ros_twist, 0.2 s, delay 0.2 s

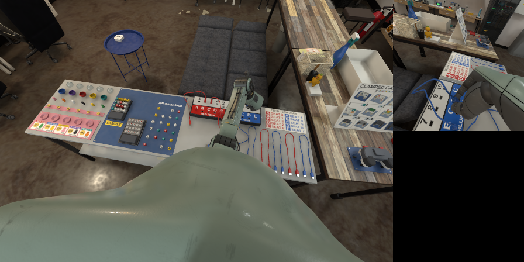R 758 -166 161, 35 15 -92, -9 -98 -20, 1, tips 18 41 149, 22 69 150, 8 54 75, -13 52 68. Base. Camera 93 14 950, 45 11 -88, 23 -97 0

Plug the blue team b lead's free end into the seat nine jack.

twist: {linear: {x: 0.068, y: -0.082, z: 0.009}, angular: {x: 0.05, y: -0.14, z: -0.10}}
gripper: {position: 0.000}
thumb: {thumb_x: 0.000, thumb_y: 0.000, thumb_z: 0.000}
index: {index_x: 0.000, index_y: 0.000, index_z: 0.000}
middle: {middle_x: 0.000, middle_y: 0.000, middle_z: 0.000}
ring: {ring_x: 0.000, ring_y: 0.000, ring_z: 0.000}
cmd_vel: {linear: {x: 0.000, y: 0.000}, angular: {z: 0.00}}
